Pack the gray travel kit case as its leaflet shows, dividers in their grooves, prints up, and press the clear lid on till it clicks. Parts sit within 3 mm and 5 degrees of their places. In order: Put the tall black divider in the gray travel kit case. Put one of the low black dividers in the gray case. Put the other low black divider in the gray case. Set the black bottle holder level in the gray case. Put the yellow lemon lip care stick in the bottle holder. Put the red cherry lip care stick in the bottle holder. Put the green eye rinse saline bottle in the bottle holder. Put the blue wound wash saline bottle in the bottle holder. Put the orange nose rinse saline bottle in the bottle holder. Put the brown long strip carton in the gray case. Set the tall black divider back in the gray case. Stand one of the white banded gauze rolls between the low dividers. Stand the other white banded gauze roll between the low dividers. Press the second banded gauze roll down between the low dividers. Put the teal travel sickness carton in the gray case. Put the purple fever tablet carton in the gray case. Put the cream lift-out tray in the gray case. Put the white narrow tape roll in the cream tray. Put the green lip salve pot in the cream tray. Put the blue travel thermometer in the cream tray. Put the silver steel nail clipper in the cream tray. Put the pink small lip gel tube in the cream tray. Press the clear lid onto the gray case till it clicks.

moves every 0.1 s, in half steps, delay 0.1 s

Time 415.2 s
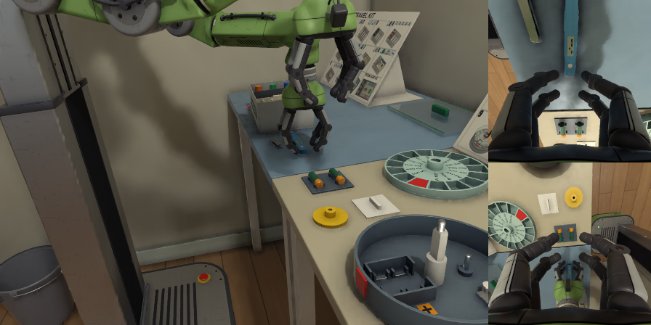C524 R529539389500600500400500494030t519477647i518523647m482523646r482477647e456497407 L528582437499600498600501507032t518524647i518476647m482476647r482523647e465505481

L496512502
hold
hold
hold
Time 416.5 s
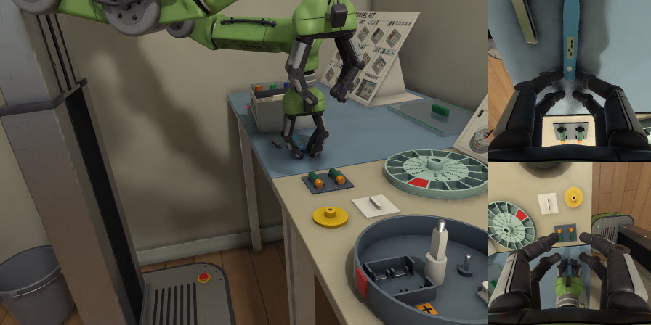C524 R529539389500600500400500494030t519477647i518523647m482523646r482477647e456497407 L527584437500600498600501507016t518515647i518483647m482487647r482512647e465505481

Lm500506500r500494500
Lm500506500r500495500
Lt500496499i500506498m500505498r500495498
Lt500489496i500516494m500513493r500486492
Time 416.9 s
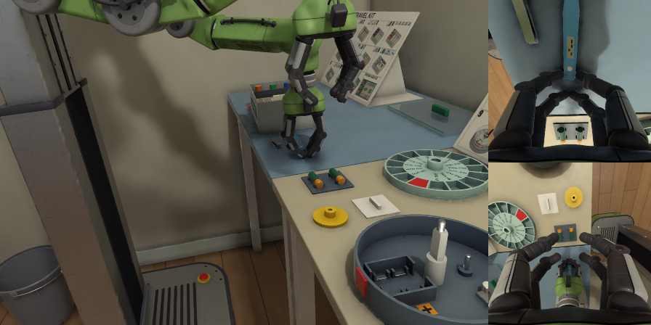C524 R529539389500600500400500494030t519477647i518523647m482523646r482477647e456497407 L527584437500600498600501507017t518516647i518483647m482492647r482506647e465505481

Lt500482492i500524489m500522487r500478486
Lt500481491i500526487m500524485r500476485
Lt500481491m500524486r500476486
hold
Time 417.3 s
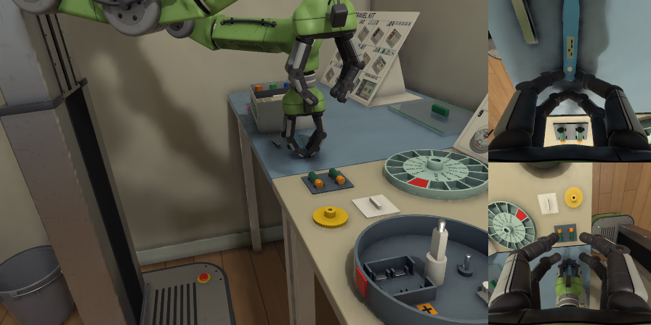C524 R529539389500600500400500494030t519477647i518523647m482523646r482477647e456497407 L527584437500600498600501507012t518514646i518486646m482494646r482504646e465505481

hold
L500470504
L499440509498500499500
L500414514496500500500
L500402519494500501500e493484519
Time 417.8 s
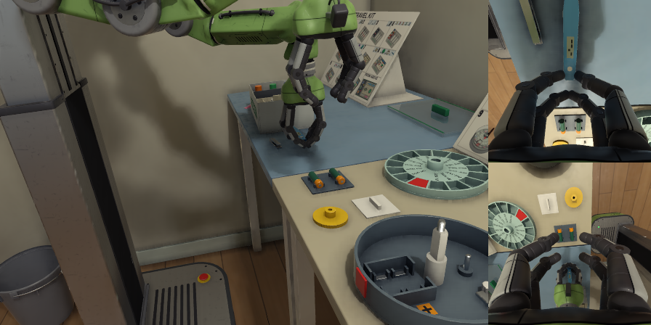C524 R529539389500600500400500494030t519477647i518523647m482523646r482477647e456497407 L527576438500600497600500507012t518513646i518486646m482494646r482504646e464505482

L503394521493500500500e497480517
L505396527493500500500
L509406546493500500500
L510424566488500500500
